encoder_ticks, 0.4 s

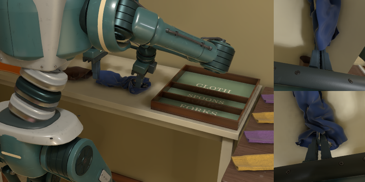R joints 50 50 -75 116 57 -68 -26, 400 -145 27, 18 24 -95, 98 -1 19, 8. L joints 70 21 -95 98 71 -81 -14, 399 34 26, -1 0 -100, -100 6 1, 2. Torso joints 376. Base. Camera -886 -650 719, 82 33 -46, 38 -93 1
2614,2622,1190,3373,2691,1272,1749,8,2848,2283,965,3158,2852,1126,1886,2,376,0,0,2048

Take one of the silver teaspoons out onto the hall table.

2619,2646,1199,3383,2711,1273,1734,5,2849,2290,965,3162,2853,1126,1883,0,376,0,0,2048
